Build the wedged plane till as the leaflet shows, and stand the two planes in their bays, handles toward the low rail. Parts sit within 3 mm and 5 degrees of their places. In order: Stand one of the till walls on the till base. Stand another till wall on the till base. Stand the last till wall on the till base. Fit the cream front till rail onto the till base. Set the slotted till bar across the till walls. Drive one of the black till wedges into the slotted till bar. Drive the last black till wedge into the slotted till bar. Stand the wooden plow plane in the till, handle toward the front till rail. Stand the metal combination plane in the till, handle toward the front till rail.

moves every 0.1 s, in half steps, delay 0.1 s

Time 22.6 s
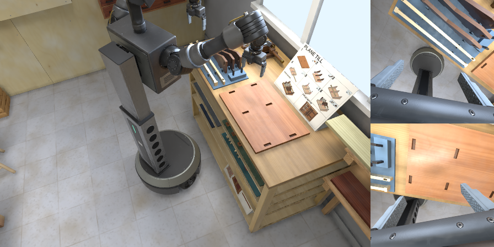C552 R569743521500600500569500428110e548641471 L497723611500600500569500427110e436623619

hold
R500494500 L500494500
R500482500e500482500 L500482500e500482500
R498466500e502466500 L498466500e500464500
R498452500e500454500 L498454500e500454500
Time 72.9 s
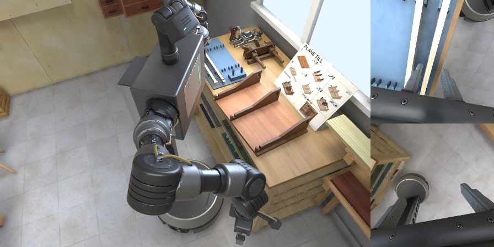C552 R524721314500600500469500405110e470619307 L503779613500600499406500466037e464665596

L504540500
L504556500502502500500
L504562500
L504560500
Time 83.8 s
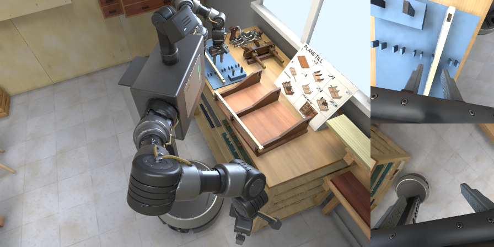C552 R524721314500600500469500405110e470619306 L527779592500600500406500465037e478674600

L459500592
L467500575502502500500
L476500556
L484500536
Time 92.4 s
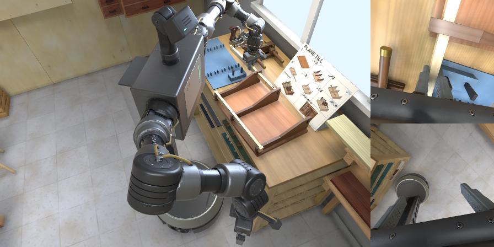C552 R524721314500600500469500405110e470619307 L580784574500600501409500458014e534678593

L503498490
L505498489
L505498489
L503498490
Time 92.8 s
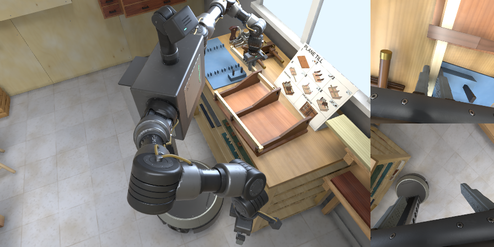C552 R524721314500600500469500405110e470619307 L581784572500600501409500458014e535679592

L503500490
L503500490
L503498492500500500500
hold
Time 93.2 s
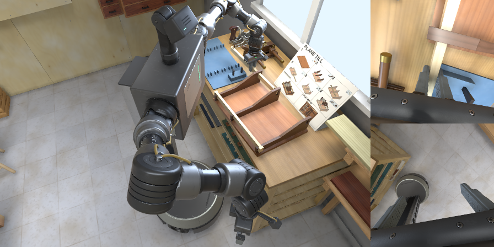C552 R524720314500600500470500405110e470619307 L581784571500600501409500458014e536679592

L500498498
hold
hold
hold
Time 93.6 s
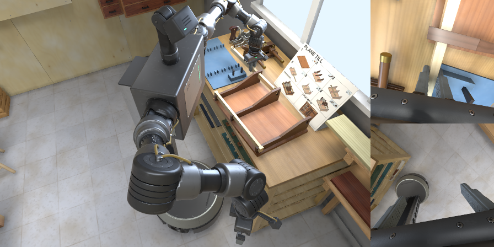C552 R524721314500600500469500405110e470619307 L581784571500600501410500457014e536679592

hold
hold
L502500498500500500510
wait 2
L500500500
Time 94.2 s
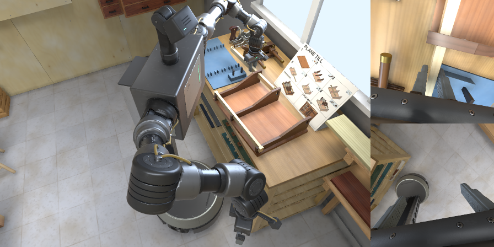C552 R524721314500600500469500405110e470619307 L581784570500600500409500457024e537679592

L495500509
L487500527
L477498548
L469498565
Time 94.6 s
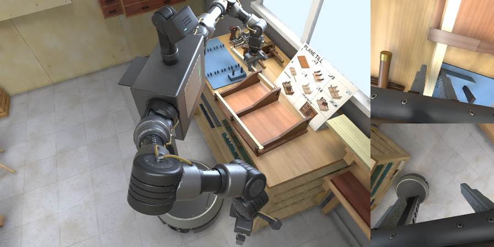C552 R524721314500600500469500405110e470619307 L580784574500600500409500458024e533678593

L463500578
L460500588
L460500590
L459500592
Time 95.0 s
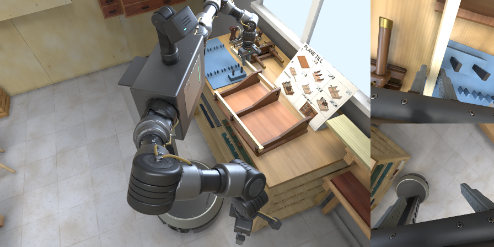C552 R524721314500600500469500405110e470619307 L573784589500600500409500457024e525677597

L458500592
L458500592
L460500588494502497500
L460502586485500492500e475504505
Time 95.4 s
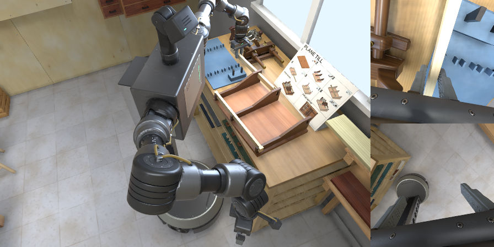C552 R524721314500600500469500405110e470619307 L564784609500600500409500458024e517675599

L463504578479500490500
L468504567479500490500
L474502555485500492500
L484500538489500493500
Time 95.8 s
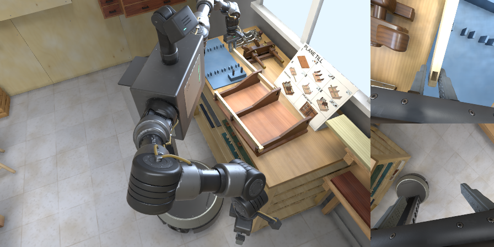C552 R524721314500600500469500405110e470619307 L556785626506599486409500458024e515676599

L492500521492500495500
L495500509
hold
hold
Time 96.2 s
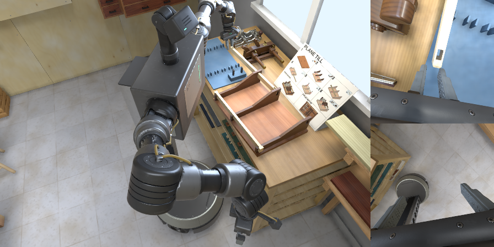C552 R524721314500600500469500405110e470619307 L553785632509598480409500458024e517678599

L500500500500500500476
hold
hold
hold
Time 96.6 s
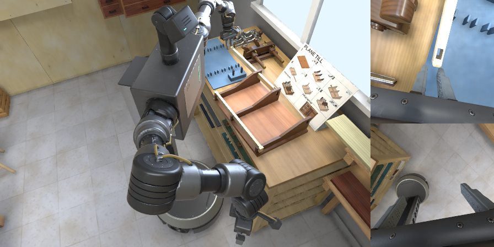C552 R524721314500600500469500405110e470619307 L553785632510598480409500458012e517678599

hold
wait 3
L502500498
L503500492
L503498488
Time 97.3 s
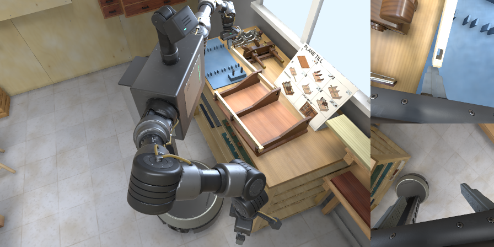C552 R524721314500600500469500405110e470619307 L553785632509598481409500458000e517678599

L503498490
L503498490
L505498489502500502500
L503500488
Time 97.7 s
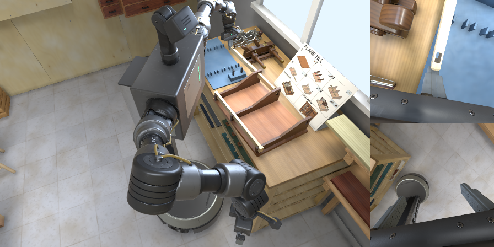C552 R524721314500600500469500405110e470619307 L554785629509598481409500458000e516677599

L503500488
L503498490
L505498491
L505498489
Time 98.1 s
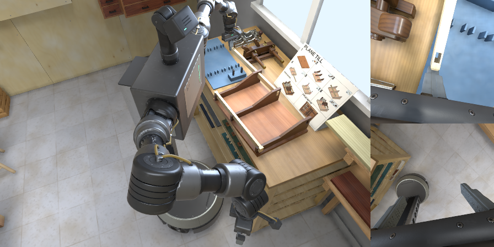C552 R524721314500600500469500405110e470619307 L555784627509598481409500458000e515677599

L505498489
L505498489
L503500488
L503500488
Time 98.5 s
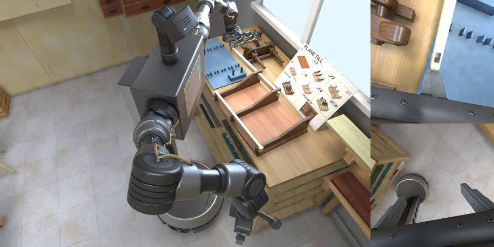C552 R524721314500600500469500405110e470619307 L556784625509598481409500458000e515676599

L505498489
L505498491
L505498491
L505498489
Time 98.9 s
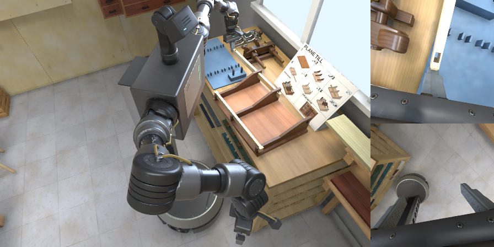C552 R524721314500600500469500405110e470619307 L557784623509598481409500458000e514676599

L505498489
L503498490
L503498490
L505498489
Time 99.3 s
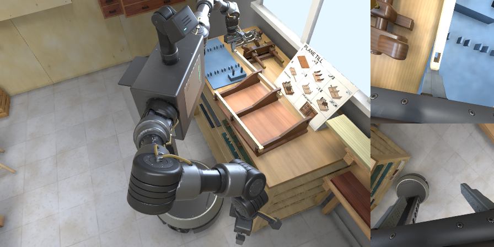C552 R524721314500600500469500405110e470619307 L558784620508598481409500458000e513676599

L505498489
L505498489
L505498489
L505500489
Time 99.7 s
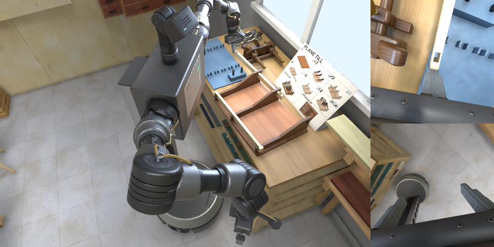C552 R524721314500600500469500405110e470619307 L559783618509598481409500458000e513676600

L503500490
L503498490
L503498494
hold
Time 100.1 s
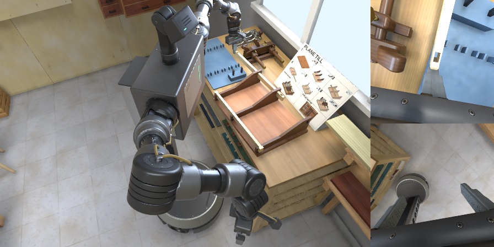C552 R524721314500600500469500405110e470619307 L560783616508598481409500458000e513675600

hold
L505498489
L511498477
L516496468
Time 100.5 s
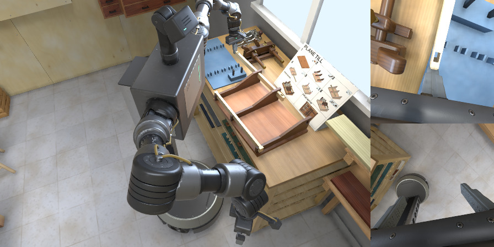C552 R524721314500600500469500405110e470619307 L560783615509598481409500458000e513675600

L519496460
L522494450
L524494444
L527494441
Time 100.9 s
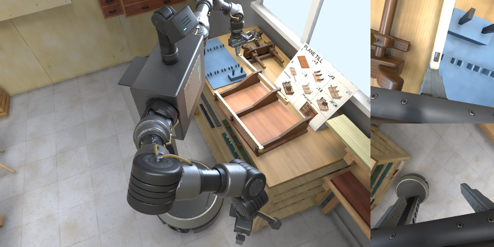C552 R524721314500600500469500405110e470619307 L564782606508598482409500458000e513675600

L527496441
L529498441
L527498441
L527498441
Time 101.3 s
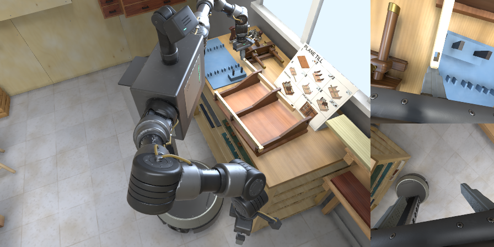C552 R524721314500600500469500405110e470619307 L570781594509598482409500458000e515675599

L527498443
L521498452
L519498460
L514500467
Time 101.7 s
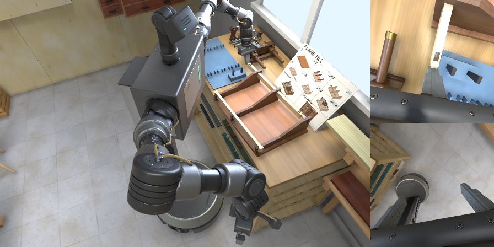C552 R524721314500600500469500405110e470619307 L576781582508598482409500458000e520676598

L511500475
L506500487
hold
hold
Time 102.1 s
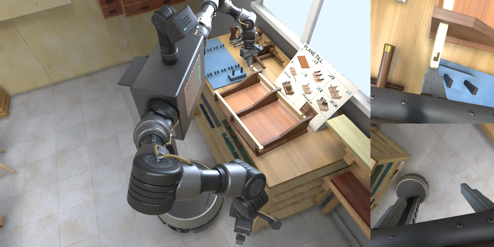C552 R524721314500600500469500405110e470619307 L578781577508598481409500458000e523677597

hold
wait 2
L502498496500498500500
L505498492
L505500489
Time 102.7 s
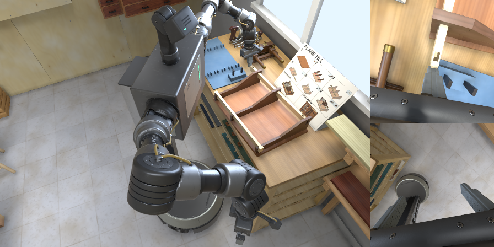C552 R524721314500600500469500405110e470619307 L579781576509598481410500457000e523677597

L505500489
L505500489
L505500489
L505500491
